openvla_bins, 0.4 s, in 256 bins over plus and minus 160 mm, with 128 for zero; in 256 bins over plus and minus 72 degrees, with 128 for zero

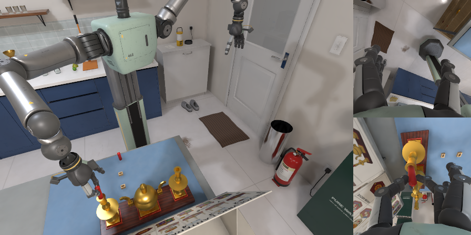R -299 269 684, 26 77 58, -35 -49 80, 12, tips 0 -15 144, 23 78 145, 0 15 146, -23 80 145. L 348 -424 1124, 3 78 63, -68 48 -55, 126, tips 0 76 145, 23 -74 147, 0 -74 147, -23 -74 147. Base. Camera 906, -3 -78 -63

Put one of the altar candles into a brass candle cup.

130 134 126 138 123 130 0 128 128 128 128 128 128 128 128 128 128 128 128 129 129 128 128 128 128 255 128 128 128 128 128 128 128 128 128 128 128 128 128 128 128
